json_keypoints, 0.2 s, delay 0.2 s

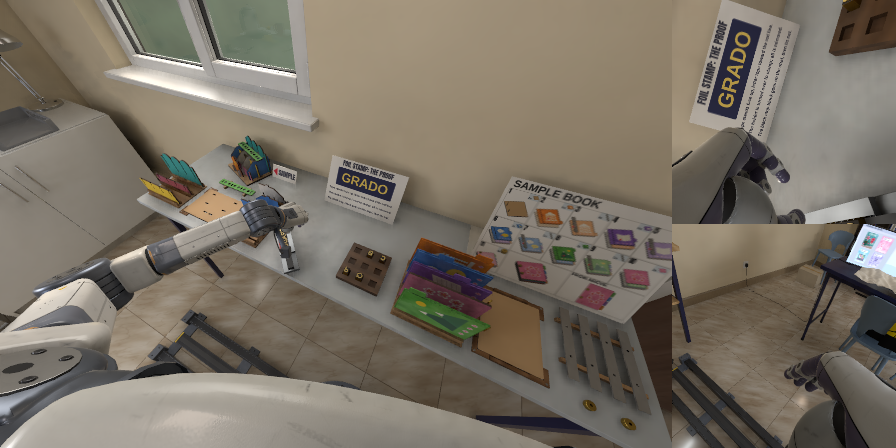R -47 -681 955, 1 -38 -92, -100 -2 0, 96, tips 15 -12 123, 21 106 124, 4 106 125, -13 107 122, -28 104 102. L 569 230 841, 30 30 -91, -71 70 -1, 17, tips 15 -25 124, 16 -69 125, 6 -43 74, -10 -40 66, -21 -39 59. Base. Head 10 50. Camera 126 13 1427, 63 11 -77, 17 -99 0
{"right": {"points": [-47.7, -635.2, 1066.0, 11.3, -680.0, 955.2, -104.7, -682.2, 955.1], "thumb": [14.9, -12.1, 123.1], "index": [21.1, 105.7, 124.2], "middle": [3.9, 106.3, 125.3], "ring": [-12.5, 106.7, 121.6], "little": [-28.1, 104.4, 102.2]}, "left": {"points": [532.9, 194.2, 949.3, 556.0, 243.0, 840.6, 582.1, 217.4, 840.8], "thumb": [14.9, -24.8, 124.0], "index": [15.6, -69.5, 125.4], "middle": [6.1, -43.2, 73.8], "ring": [-9.9, -40.3, 65.7], "little": [-21.1, -39.1, 59.4]}, "base": [0.0, 0.0, 0.000], "head": [0.166, 0.874]}

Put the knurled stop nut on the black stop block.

{"right": {"points": [-47.9, -635.3, 1065.8, 11.1, -680.1, 955.0, -104.9, -682.3, 954.8], "thumb": [14.9, -12.0, 123.1]}, "left": {"points": [532.5, 194.3, 949.2, 535.7, 262.8, 840.4, 602.0, 197.7, 841.0], "thumb": [14.9, 6.3, 124.6], "index": [21.2, -101.1, 125.6], "middle": [4.0, -83.0, 122.3], "ring": [-10.0, -40.2, 65.2], "little": [-20.7, -38.9, 59.4]}, "base": [-0.1, 0.0, 0.000], "head": [0.164, 0.875]}
